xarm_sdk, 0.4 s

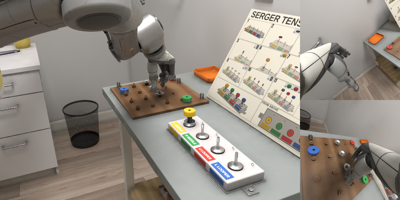R 608 -40 859, 0 0 -100, 63 77 0, 20, tips 16 26 122, 17 76 123, 7 47 81, -10 44 71. L 584 339 1087, 0 0 -100, -100 0 0, 104, tips 9 10 133, 25 -112 135, 6 -113 135, -11 -113 131. Base. Camera 381 -900 1222, 20 89 -41, 97 -24 -4
right.set_servo_cartesian([608.1, -40.3, 859.4, 179.9, 0.1, 140.7])
right.set_gripper_position(161)
right.move_thumb(15.6, 25.9, 122.1)
right.move_index(17.1, 75.9, 123.5)
right.move_middle(6.7, 47.4, 80.7)
right.move_ring(-10.5, 43.7, 71.5)
left.set_servo_cartesian([583.7, 339.1, 1086.8, 179.8, -0.1, -90.0])
left.set_gripper_position(850)
left.move_thumb(8.8, 10.0, 133.1)
left.move_index(24.9, -112.4, 134.9)
left.move_middle(6.5, -112.6, 135.3)
left.move_ring(-11.3, -113.3, 131.3)
base.move(0.0, 0.0, 0.0)

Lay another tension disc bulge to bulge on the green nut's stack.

right.set_servo_cartesian([607.5, -42.1, 858.7, 180.0, 0.2, 140.7])
right.set_gripper_position(158)
right.move_thumb(15.9, 25.7, 122.2)
right.move_index(17.1, 75.9, 123.4)
right.move_middle(6.7, 46.6, 80.5)
left.set_servo_cartesian([583.8, 339.1, 1086.7, 179.9, -0.1, -90.0])
base.move(0.1, -0.1, 0.0)
